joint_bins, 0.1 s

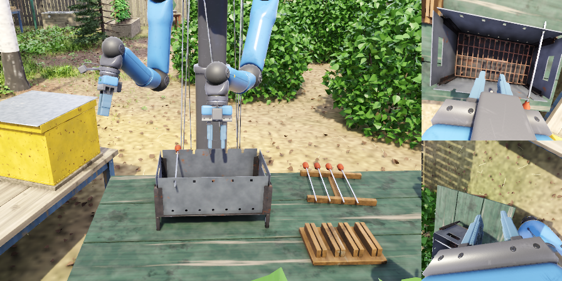R joints 25 2 127 0 -106 -140, 449 -387 278, 35 -16 -92, -86 -45 -25, 40. L joints -26 23 88 -8 -92 25, 591 1 219, 34 -1 -94, 0 -100 1, 30. Torso joints 769. Base. Camera 1644 -38 687, -92 2 -40, 2 100 1

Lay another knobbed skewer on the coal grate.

128 128 128 128 128 128 109 138 120 141 131 124 117 81 128 128 128 128
